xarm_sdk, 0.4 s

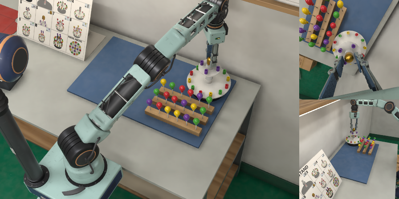R 654 -190 201, -1 0 -100, 75 66 0, 38. Base. Camera -441 -613 1421, 51 35 -78, 50 -87 -6
arm.set_servo_cartesian([654.3, -189.6, 200.8, -179.7, -0.3, 131.1])
arm.set_gripper_position(236)
base.move(0.0, 0.0, 0.0)

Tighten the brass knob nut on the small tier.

arm.set_servo_cartesian([654.6, -189.5, 200.9, -179.9, -0.1, 133.6])
